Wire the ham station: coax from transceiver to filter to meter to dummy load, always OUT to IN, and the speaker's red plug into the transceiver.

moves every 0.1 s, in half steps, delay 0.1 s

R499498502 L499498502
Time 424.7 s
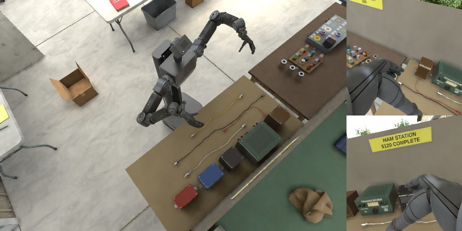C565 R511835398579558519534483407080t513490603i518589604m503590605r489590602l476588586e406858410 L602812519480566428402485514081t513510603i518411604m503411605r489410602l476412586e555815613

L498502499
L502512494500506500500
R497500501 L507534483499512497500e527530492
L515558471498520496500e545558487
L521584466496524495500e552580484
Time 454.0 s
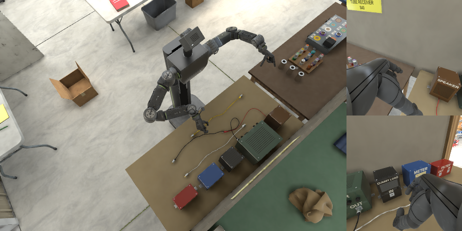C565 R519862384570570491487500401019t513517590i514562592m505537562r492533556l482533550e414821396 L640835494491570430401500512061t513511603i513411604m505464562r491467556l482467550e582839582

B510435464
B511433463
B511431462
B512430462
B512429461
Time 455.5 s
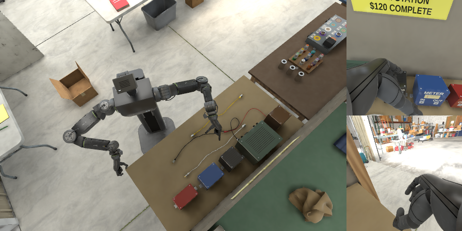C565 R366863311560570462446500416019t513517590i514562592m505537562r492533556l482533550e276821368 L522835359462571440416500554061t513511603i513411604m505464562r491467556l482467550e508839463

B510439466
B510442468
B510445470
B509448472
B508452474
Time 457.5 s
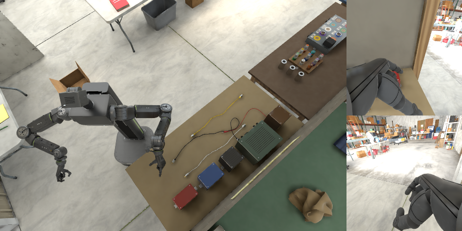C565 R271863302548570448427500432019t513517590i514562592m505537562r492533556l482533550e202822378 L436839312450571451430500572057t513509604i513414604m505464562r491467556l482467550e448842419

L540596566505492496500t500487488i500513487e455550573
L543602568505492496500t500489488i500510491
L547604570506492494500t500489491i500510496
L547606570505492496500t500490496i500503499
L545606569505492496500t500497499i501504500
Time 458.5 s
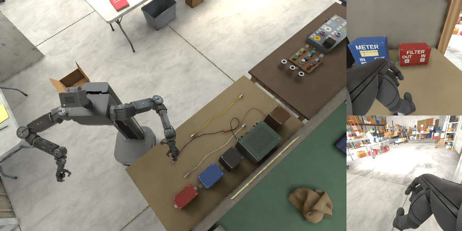C565 R271863302548570448427500432019t513517590i514562592m505537562r492533556l482533550e202822378 L456885341460577450422500563017t513482590i514441591m505464562r491466555l482467550e427858447

L523586535i500498500
L515576520
L508560510501498498500
L505544503
L502526501
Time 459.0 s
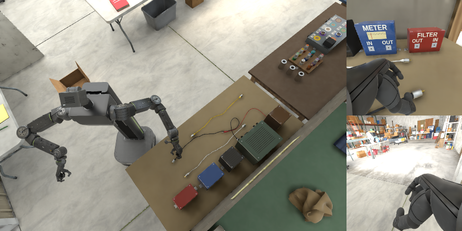C565 R271863302548570448427500432019t513517590i514562592m505537562r492533556l482533550e202822378 L461905348463579450420500560020t513483590i514438591m505464563r491466556l482467550e422862448

hold
hold
hold
L491506492t501498500i500502500
L485516480500502500500t500497500i500503500m500500499
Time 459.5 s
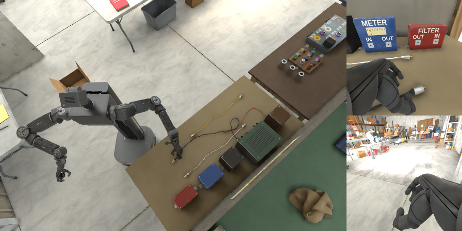C565 R271863302548570448427500432019t513517590i514562592m505537562r492533556l482533550e202822378 L461908347463579450420500560019t513483590i514439591m505464563r491466556l482467550e421863447

L481526475t501487497i502512496m500500498r500500498l500500499
L481530475t500498500i500501500m500500499r500501500l500500501
L483530482t501490497i501509496m500500499r500500499l500500499
L489526488t500504501i499496502m500500501r500500501l500500501
L491522492t500504501
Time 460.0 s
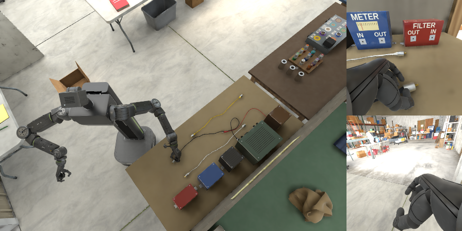C565 R271863302548570448427500432019t513517590i514562592m505537562r492533556l482533550e202822378 L457914342463579451420500560005t514474588i515447589m505464561r491466555l482467549e420867443

L496518495
hold
hold
L499500502
hold
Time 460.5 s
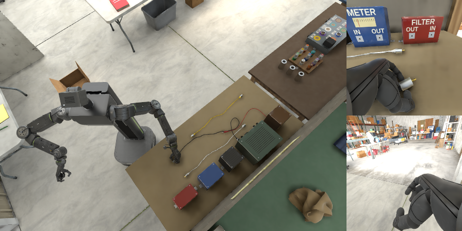C565 R271863302548570448427500432019t513517590i514562592m505537562r492533556l482533550e202822378 L457916341463579451420500560014t514479590i514442591m505464562r491466556l482467550e420868442

hold
Lt500498500i500502500
Lt501495500i501505500
hold
Li500505500
Lt500498500i500499500
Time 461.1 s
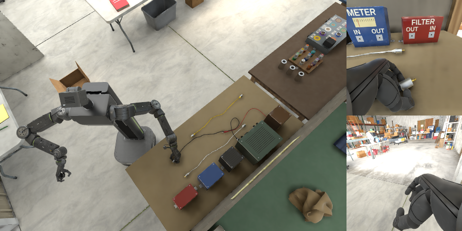C565 R271863302548570448427500432019t513517590i514562592m505537562r492533556l482533550e202822378 L457916341463579451420500560008t515475590i515446591m505464562r491466556l482467550e420868442

hold
Lt500499499i501504498r500500499
Lt501491495i502513494m500500498r500500498l501500498
Lt502483491i504519489m500500497
Lt502482490i504518489r500500497
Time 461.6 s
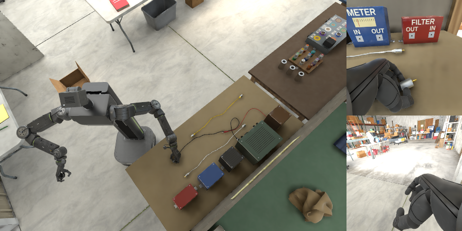C565 R271863302548570448427500432019t513517590i514562592m505537562r492533556l482533550e202822378 L457917341463579451420500560005t515474590i515449590m505464561r491466554l482467549e420868442

Lt502480489i504518489m500500497l501500498
Lt501484492i503515492r500500498
Lt501489495i502511495m500500497r500500498l500500498
Lt501492497i502509496r500500498l500500498
Lt501492496m500500497r500500498
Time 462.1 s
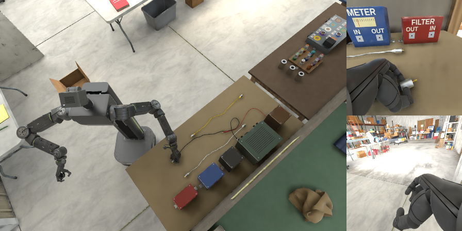C565 R271863302548570448427500432019t513517590i514562592m505537562r492533556l482533550e202822378 L457916341463579451420500560005t515473590i515449591m505464556r492466551l482467546e420868442

Lr500500498l500500498
L499498502
L500486500m500499499r500499498l500499498
L498472499502498501500
L497458493502494504500
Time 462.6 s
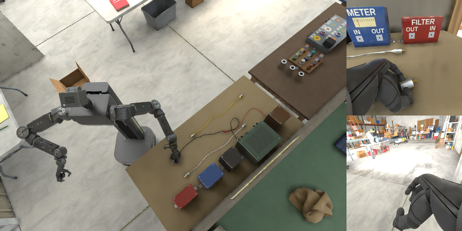C565 R271863302548570448427500432019t513517590i514562592m505537562r492533556l482533550e202822378 L457916341463579451420500560005t515474590i516449591m505463554r492466549l482466544e420868442

L495450487503490507500
L496450478506482509500m500499499r500499499l500499499
L493454471508478510500t501491496i501510495
L493458464508472513500t501489494i502512493
L492464458509468516500t501486493i502514492r500499499
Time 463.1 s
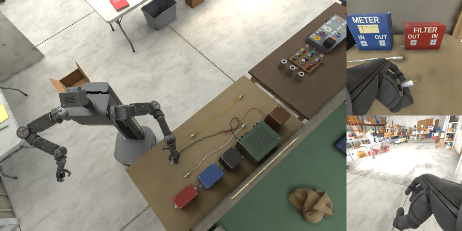C565 R271863302548570448427500432019t513517590i514562592m505537562r492533556l482533550e202822378 L456905336464579450414492550006t515474590i516449591m505462553r492465547l482465543e419871437

L491470456512464518500t502484492i502516490
L491474453512462518500t503482490i500518488
L490476450512460518500t503481489i502519487
L490478450511460519500e521506430
L489482449510460521500e538488436
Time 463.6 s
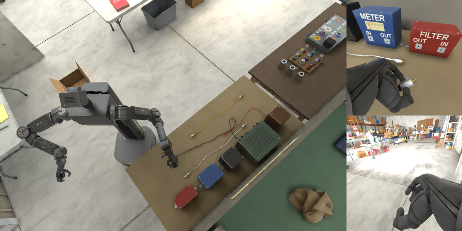C565 R271863302548570448427500432019t513517590i514562592m505537562r492533556l482533550e202822378 L454899325468578447405476523005t515474590i516449591m505462552r492464547l482465542e420877422

L489486449509460523500e549474442
L489490449507462522500e550468440
L490494447505462521500e546466439
L490498447504460522500e550456440
L490500447502460523500e550448440
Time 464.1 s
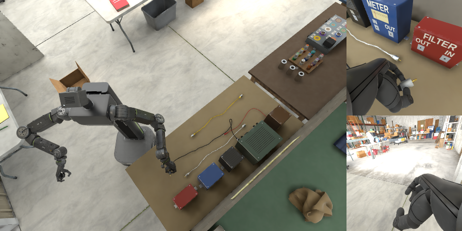C565 R271863302548570448427500432019t513517590i514562592m505537562r492533556l482533550e202822378 L452897313472577442409460492005t515473590i516449591m505462552r492464547l482465542e431870408

L490504447502460523500e544448438
L493508447499460523500e529458435
L498514443499462523500e514472430
L503518439497464522500e503478427
L511524437498468521500e495482425
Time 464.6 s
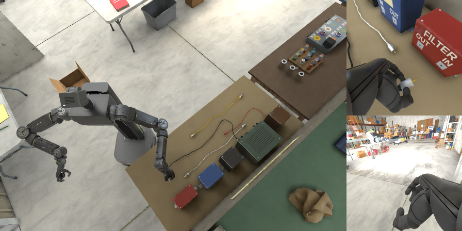C565 R271863302548570448427500432019t513517590i514562592m505537562r492533556l482533550e202822378 L450899299477572435424445465005t515473590i516449591m505462552r492464547l482465542e437861393

L518530437498470518500e491482424
L524532444498476513500e487484431
L525532452499482509500e481492439
L524526465498490506500
L517520475498494503500
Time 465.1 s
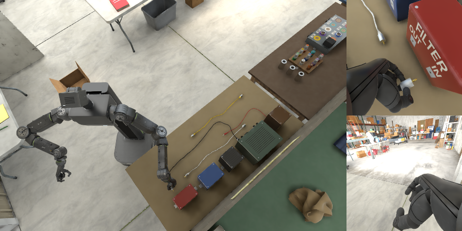C565 R271863302548570448427500432019t513517590i514562592m505537562r492533556l482533550e202822378 L455906286482569430439437452005t515473590i516449591m505462552r492464547l482465542e434858379

L509512487
L503504495
Lt503485492i503515490
Lt502490495i501511494m500500499r499499499
Lt502492496i502509495
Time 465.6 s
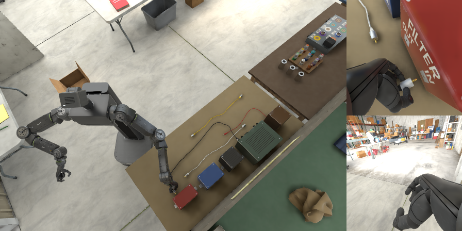C565 R271863302548570448427500432019t513517590i514562592m505537562r492533556l482533550e202822378 L457909283483569429441436452005t515473590i515449591m505462552r492464547l482465542e432859376

hold
Lm500500501r500500501
hold
L496498502
hold
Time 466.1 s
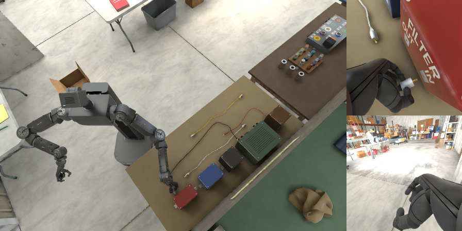C565 R271863302548570448427500432019t513517590i514562592m505537562r492533556l482533550e202822378 L457909283483569429441436452006t516474590i516449591m505462553r491464547l481465542e432859376

hold
hold
L503500499505502503500
L508500496508504506500
L509500494510506509500
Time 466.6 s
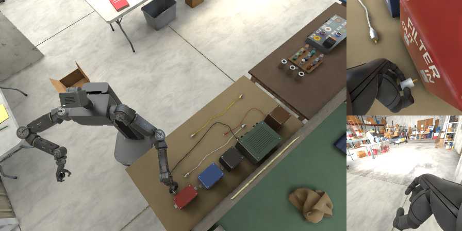C565 R271863302548570448427500432019t513517590i514562592m505537562r492533556l482533550e202822378 L457909283482570431441436451006t516474590i516449591m505462553r491464547l481465542e432859376

L507500493510506509500
L507498493508504506500
L507498493
L506498494
L506498494
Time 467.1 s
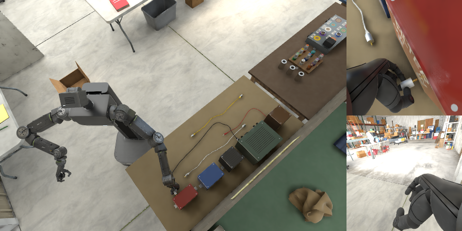C565 R271863302548570448427500432019t513517590i514562592m505537562r492533556l482533550e202822378 L459909281476573436442436449006t516474590i516449591m505462553r491464547l481465542e430856369

L506498494500500500500
L506496494
hold
Lt502489496i501511494
L501498498t502487494i501513492
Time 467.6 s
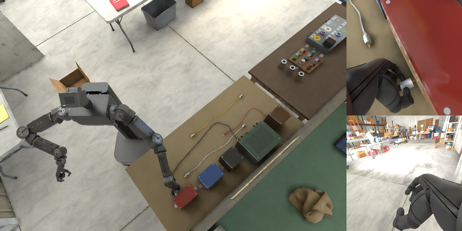C565 R271863302548570448427500432019t513517590i514562592m505537562r492533556l482533550e202822378 L460909280476573436442436449006t515474590i516449591m505462553r491464547l481465542e429855366

Lt503485493i502515491
Lt503483492i501517489
Lt504481490i501518487
Lt504480489
L504498498500498500500t505476485i505522483
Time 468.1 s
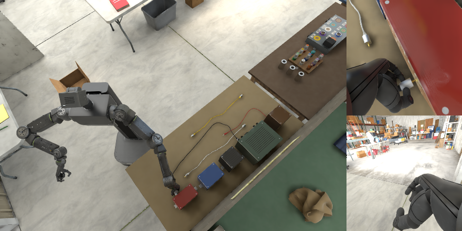C565 R271863302548570448427500432019t513517590i514562592m505537562r492533556l482533550e202822378 L460909280476573436442436449006t515474590i516449591m505462553r491464547l481465542e429855366

L507498493502494504500i505522482
L511498488504492505500t505474483i506524481
L512498486507490504500i506523482
L513498487505492503500
L513498487505494503500
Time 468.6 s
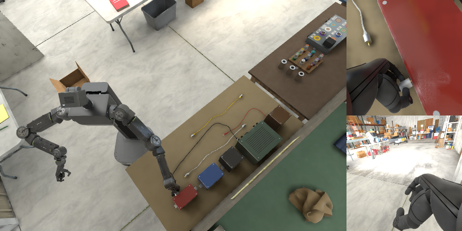C565 R270863303549570448427500432019t513517590i514562592m505537562r492533556l482533550e202822378 L461909278477574437446436445005t513473590i515449591m505462553r491464547l481465542e426852361

L515498488503496502500
L512498489502496501500
L508498491t506475483i506525480
L507498493499498502500
L506500494497500498500
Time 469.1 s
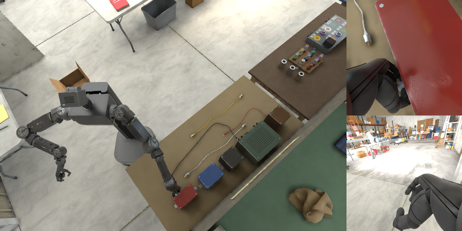C565 R270862303549570448427500432019t513517590i514562592m505537562r492533556l482533550e202822378 L462909277478575438449437442004t510472589i515448592m505462553r491464547l481465542e424848355

L504500501491502492500
L501502506486502488500
L499502509483502486500
L496502509486502488500
hold
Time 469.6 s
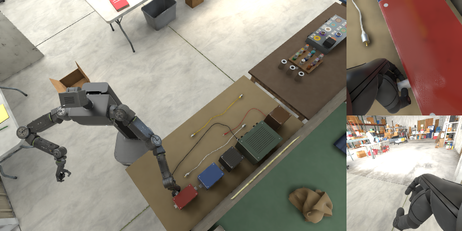C565 R271863302548570448427500432019t513517590i514562592m505537562r492533556l482533550e202822378 L462909277483571431443436448004t512472590i515449592m505462553r491464547l481465542e428855365

hold
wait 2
Lt503485492i503516491
Lt500499499i500502499
Lt500501500i500499500
Lt500501500i500498500
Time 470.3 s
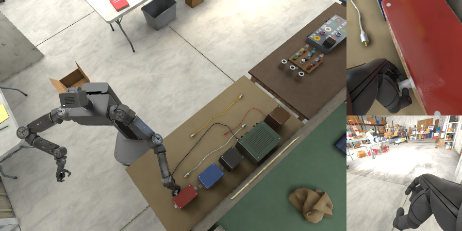C565 R271863302548570448427500432019t513517590i514562592m505537562r492533556l482533550e202822378 L462909277483570431442436449005t512473590i515449592m505462553r491464547l481465542e428855366

Lt500502500i500498500
Lt500502500i500498500
Lt500508500i499493499m500501503r500500501l500501501
Lt500510500i499492499m500500505r500502505l501502504
Lt501508500m500500505r500501503l500501503
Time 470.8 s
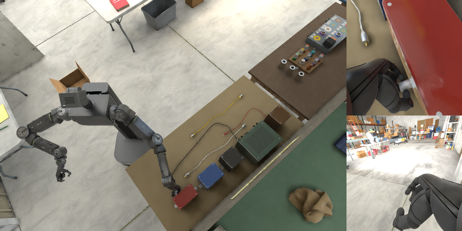C565 R271863302548570448427500432019t513517590i514562592m505537562r492533556l482533550e202822378 L462909277484570431442436449014t512479590i515443592m505462554r491464548l481465543e428856366

Lt501502500m500500505r500502505l501501505
Lm500501504r500500503
Lm500501504l501501503
L497494505r500500502
L491486513l500500502
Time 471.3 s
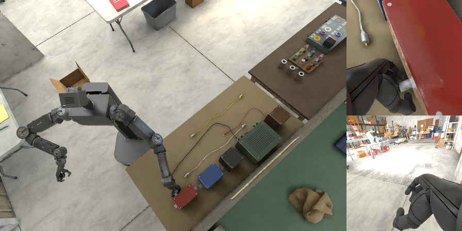C565 R271863302548570448427500432019t513517590i514562592m505537562r492533556l482533550e202822378 L462909278484570431442436449020t513483590i514438591m505463561r491465554l482467549e429856367

L485476522498500499500m500500501l500500501
L481464531498502499500r500501501e530498545
L479454541497506498500e546484557
L481448553496512495500e561464568
L491452559496518492500e565448575
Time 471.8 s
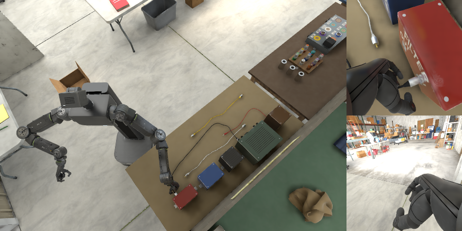C565 R271863302548570448427500432019t513517590i514562592m505537562r492533556l482533550e202821378 L459902283484569430441436451020t513483590i514438591m505463562r492466555l482467550e434855375

L507464561496526488500e559444574
L522476556495532487500
L532484556494538484500e539450570
L537490556492540483500
L538494557492540480500
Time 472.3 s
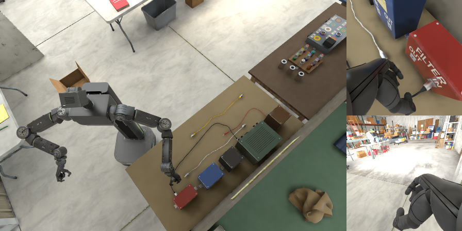C565 R271863302548570448427500432019t513517590i514562592m505537562r492533556l482533550e202822378 L463896297474568432423443471020t513483590i514438591m505463562r492466555l482467550e448841395

L538496555492540480500
L532496548492540480500e523418535
L527498542492540480500e510462538
L525496541492540480500e499508555
L526492544492538480500
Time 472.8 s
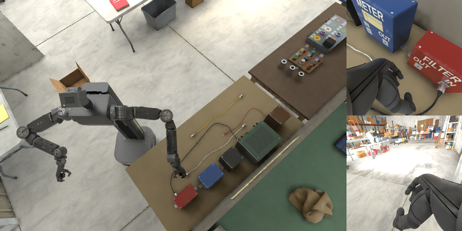C565 R271863302548570448427500432019t513517590i514562592m505537562r492533556l482533550e202822378 L469896306465569436412453498020t513483590i514438591m505463562r492466555l482467550e452828403

L521484548492538480500
L511478548492538480500
L502474547491536482500e482536565
L496476541492532483500e481536557
L494478534495526487500e481532545
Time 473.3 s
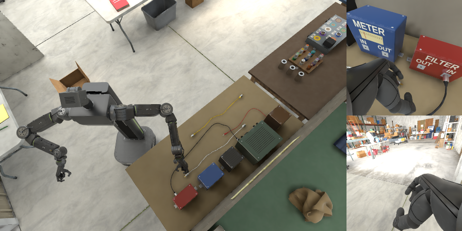C565 R271863302548570448427500432019t513517590i514562592m505537562r492533556l482533550e202822378 L472892316458570443409468527020t513483590i514438591m505463562r492466555l482467550e450835418

L495484525497520491500e484526530
L497490515e492514516
Le496506507
L498498503
hold
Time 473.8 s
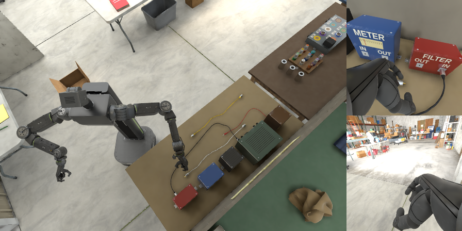C565 R271863302548570448427500432019t513517590i514562592m505537562r492533556l482533550e202821378 L472889321455572447411473538020t513483590i514438591m505463562r492466555l482467550e447841424

hold
B498502500
B492510501
B483523503
B476534505
